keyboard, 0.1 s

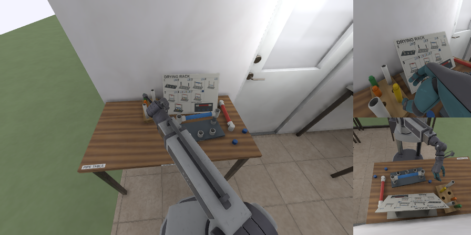R -123 570 623, -47 75 47, 71 0 71, 41, tips 15 20 122, 24 76 123, 6 76 123, -9 31 78, -18 32 70. Base. Camera 747, 0 74 67, 100 0 0

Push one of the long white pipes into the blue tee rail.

> a18 f1 w1 i1 e2
